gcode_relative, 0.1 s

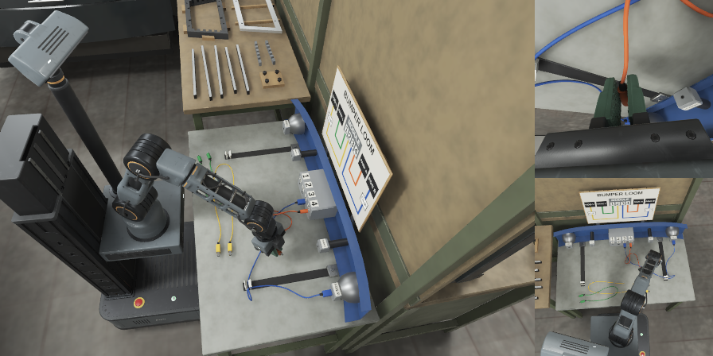R 508 -216 80, 26 -13 -96, 67 74 8, 12. Base. Camera 401 -647 1092, 10 57 -81, 99 -13 3

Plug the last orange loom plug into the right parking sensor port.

G91 G1 X10.5 Y0.7 Z-1.7 A-0.3 B1.9 C7.1 S0.0
